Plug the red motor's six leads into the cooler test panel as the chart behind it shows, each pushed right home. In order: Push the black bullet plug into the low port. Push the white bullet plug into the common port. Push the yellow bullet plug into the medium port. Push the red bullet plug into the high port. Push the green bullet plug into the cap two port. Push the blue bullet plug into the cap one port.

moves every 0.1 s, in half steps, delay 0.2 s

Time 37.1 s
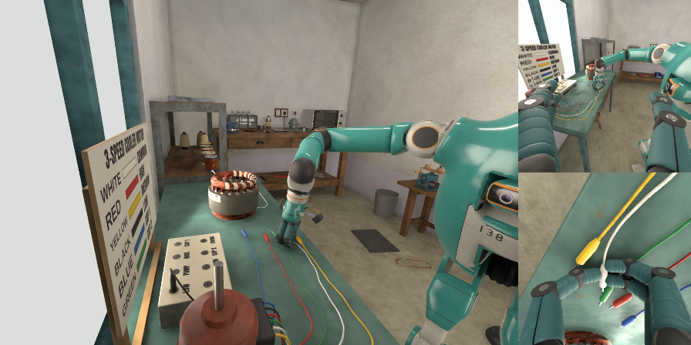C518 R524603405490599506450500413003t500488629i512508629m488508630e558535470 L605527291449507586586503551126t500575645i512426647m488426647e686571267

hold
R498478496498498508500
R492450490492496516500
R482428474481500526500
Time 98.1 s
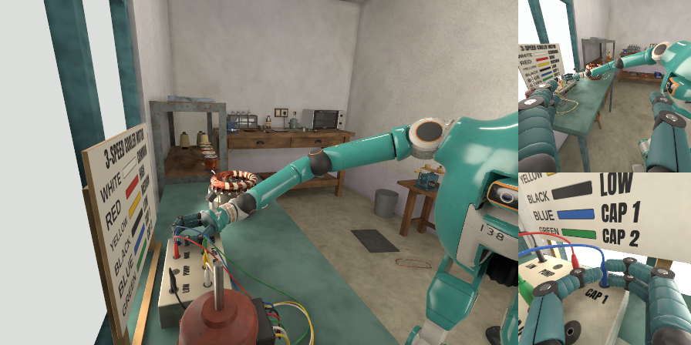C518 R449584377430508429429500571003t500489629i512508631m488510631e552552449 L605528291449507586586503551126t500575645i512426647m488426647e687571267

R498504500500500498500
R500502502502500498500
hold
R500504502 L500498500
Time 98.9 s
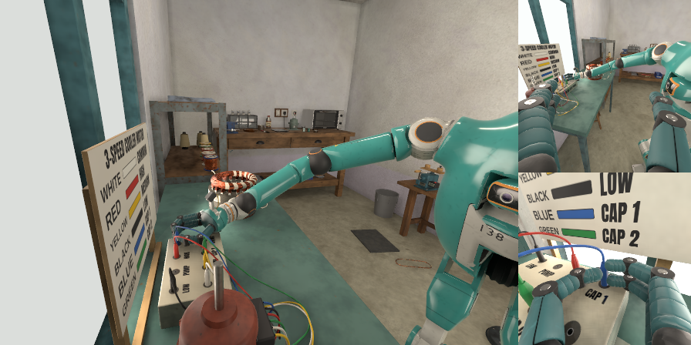C518 R449584377430508429429500571003t500489629i512508631m488510630e552551450 L605528291449507586586503551126t500575645i512426647m488426647e686571267

R502510502502500498500
hold
hold
R500500500500500500500
hold
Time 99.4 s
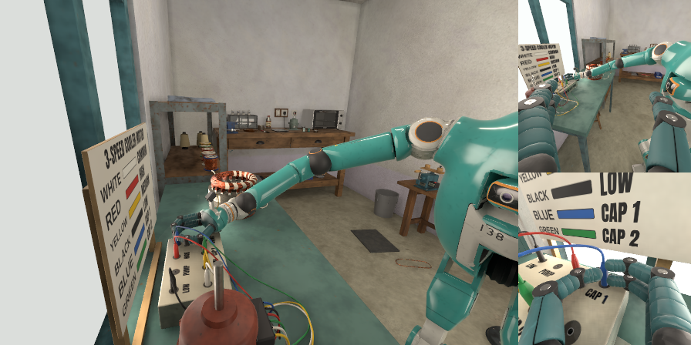C518 R449584377430509429429500571003t500489629i512508631m488510631e552551450 L605528291449507586586503551126t500575645i512426647m488426647e686571267

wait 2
Rm500488493
Rt500508495i500495496m500494496
Rt500499499i500503499m500502499
Rt500494501i500508500m500506500
Rt500493501i500508500m500507500
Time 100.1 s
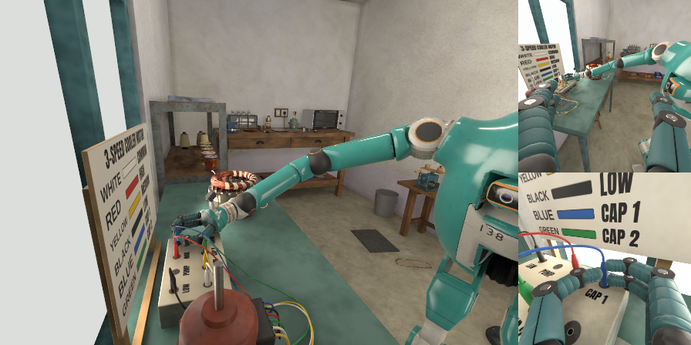C518 R449584377430509429429500571004t500489629i512509630m488510630e552551450 L605528291449507586586503551126t500575645i512426647m488426647e686571267

R498502500t500494501
Rt500498500i500502500m500502500
hold
hold
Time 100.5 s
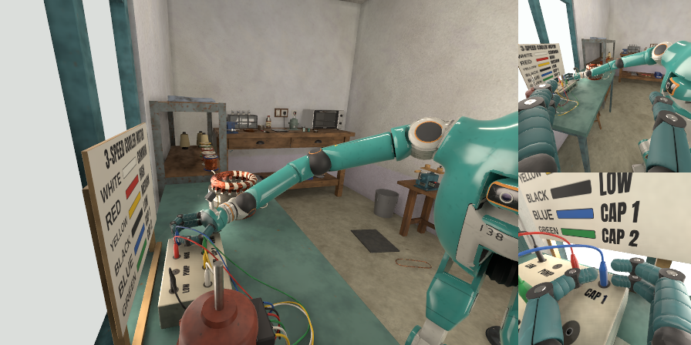C518 R449584377430509429429500571017t500482630i512517630m488517630e552551450 L605528291449507586586503551126t500575645i512426647m488426647e686571267

Rt500501500e496490500
Re494482498
R500498500e494480498
Re494480498
Re492480494
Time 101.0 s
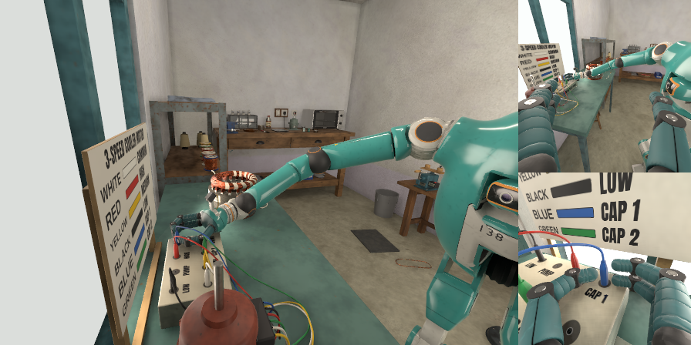C518 R449584377430509429429500571016t500483630i512516630m488516630e551550450 L605528291449507586586503551126t500575645i512426647m488426647e686571267

R502500504502500500500
R510498516504498500500e500478516
R525498530508496500500
R537482545516496498500
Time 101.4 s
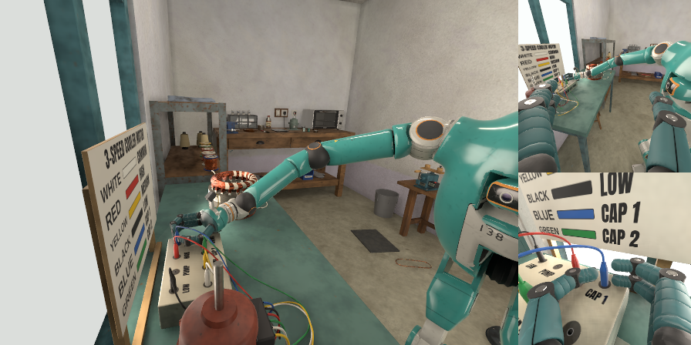C518 R450584377430510429429499570016t500483630i512516630m488516630e550544451 L605528291449507586586503551126t500575645i512426647m488426647e686571267

R545468553522498492500
R549454551524502486500
R551452545526506480500e531400559
R551448539523506474500
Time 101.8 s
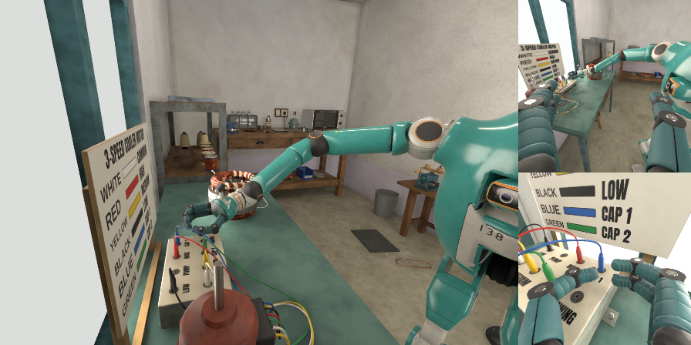C518 R458579388431521431428493569016t500483630i512516630m488516630e555530466 L605528291449507586586503551126t500575645i512426647m488426647e686571267

R549446537519506472500
R539454531514504478500e533438527 Le502500500
R530464523508502482500e528462521
R526470519506500484500
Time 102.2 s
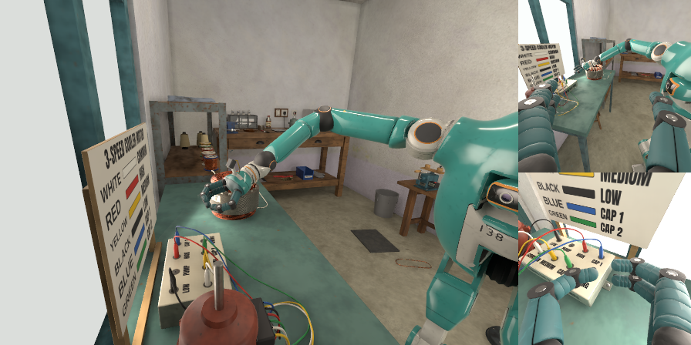C518 R467570396434543438430494571016t500483630i512516630m488516630e560513473 L605528291449507586586503551126t500575645i512426647m488426647e686571267

R522468516504498488500
R520470516504498490500
R516476514502498492500
R506488508
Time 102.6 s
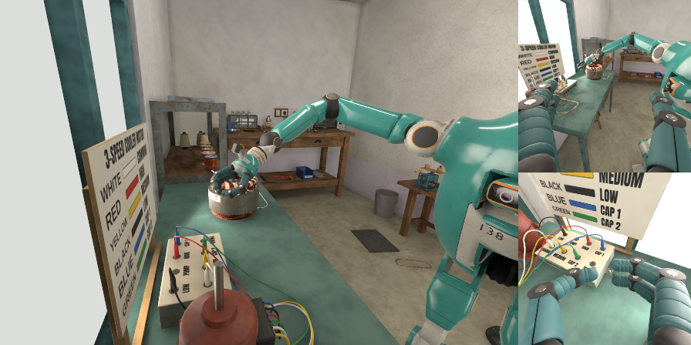C518 R474563401439553441430498571016t500483630i512516630m488516630e566503476 L605528291449507586586503551126t500575645i512426647m488426647e687571267

hold
hold
R500500500
hold
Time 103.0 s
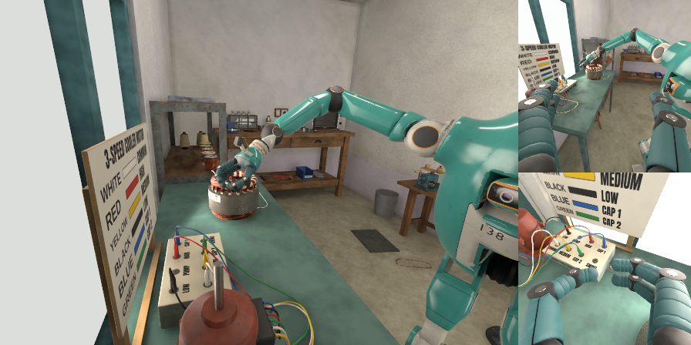C518 R476560403441556441429500571016t500483630i512516630m488516630e568498476 L605528291449507586586503551126t500575645i512426647m488426647e687571267

hold
Rt500492500i500508500m500508500
Rt500484501i500516501m500516501
Rt500484501i500515502m500515502
hold
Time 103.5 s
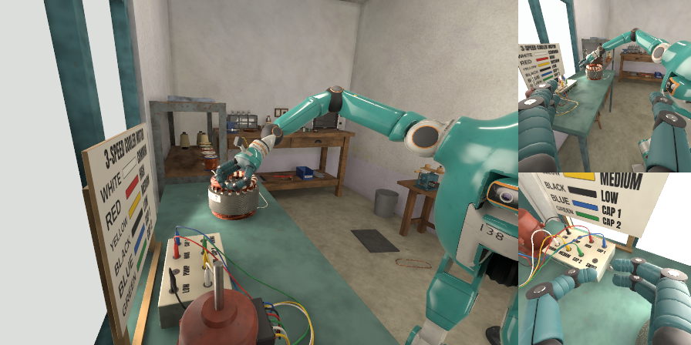C518 R476560403441556441429500571023t500479630i512520630m488520630e568498476 L605528291449507586586503551126t500575645i512426647m488426647e687571267

hold
Ri500502500m500502500
hold
hold
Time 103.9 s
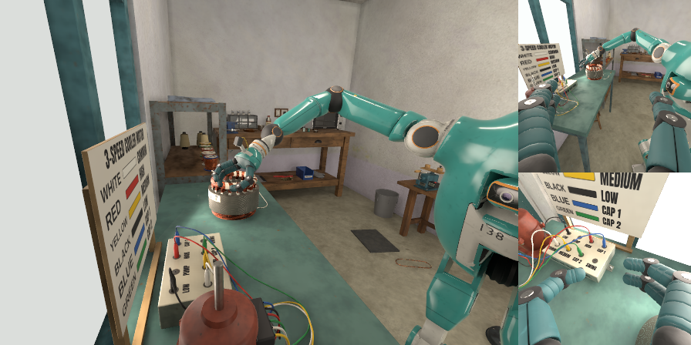C518 R476560403441556441429500571049t500466631i512532632m488532632e568498476 L605528291449507586586503551126t500575645i512426647m488426647e687571267

hold
hold
hold
hold
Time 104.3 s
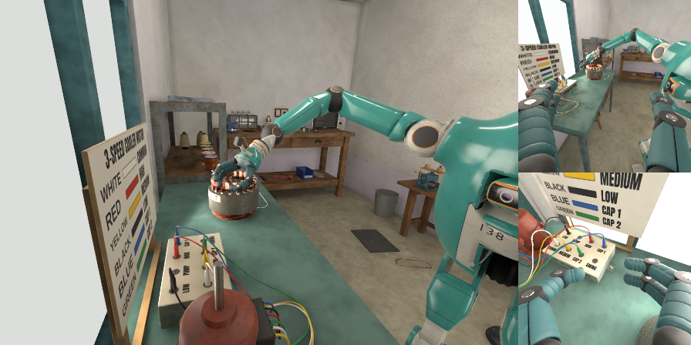C518 R476560403441556441429500571050t500466631i512533632m488533632e568498476 L605528291449507586586503551126t500575645i512426647m488426647e687571267

hold
hold
hold
hold
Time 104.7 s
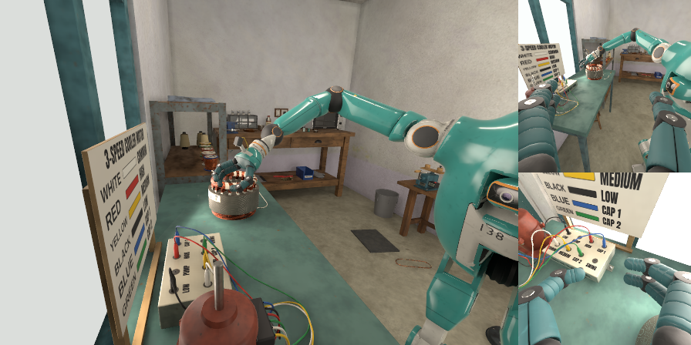C518 R476560403441556441429500571050t500466631i512533632m488533632e568498476 L605528291449507586586503551126t500575645i512426647m488426647e687571267

done
